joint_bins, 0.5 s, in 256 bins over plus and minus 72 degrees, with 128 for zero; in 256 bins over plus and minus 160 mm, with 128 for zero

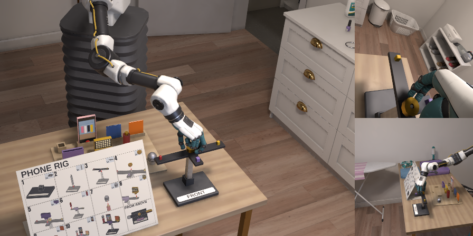R joints 21 53 66 58 -60 -18, 475 -619 186, -1 0 -100, 100 -6 -1, 36, tips 15 21 124, 24 72 125, 6 72 125, -10 41 65, -22 40 59. Torso joints 454. Base. Camera 659 -2100 1373, -13 80 -58, 98 20 5

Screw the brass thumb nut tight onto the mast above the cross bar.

147 125 105 139 113 84 96 128 128 128 128 128 128 128 128 128 128 127 129 129 128 128 128 128 128 128
